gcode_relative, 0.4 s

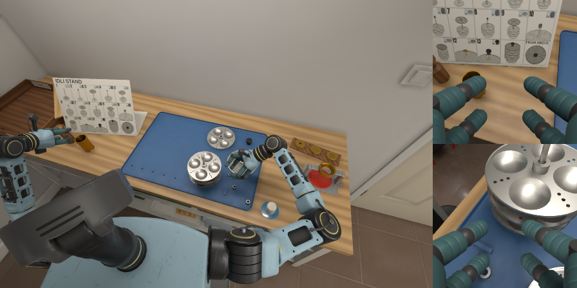R 425 -210 114, -17 74 -65, 97 22 0, 30, tips 19 -23 131, 19 23 131, -19 23 131, -19 -23 131. L 481 469 272, 76 0 -64, 0 -100 0, 34, tips 19 25 131, 19 -25 131, -19 -26 131, -19 26 131. Base. Camera -13 -201 892, 60 6 -80, 6 -100 -4

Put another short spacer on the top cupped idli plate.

T1 G91 G1 X-21.7 Y-5.4 Z-28.3 A-0.1 B-0.2 C6.5 S30.3
T2 G91 G1 X0.0 Y0.0 Z0.0 A0.0 B0.0 C0.0 S34.1
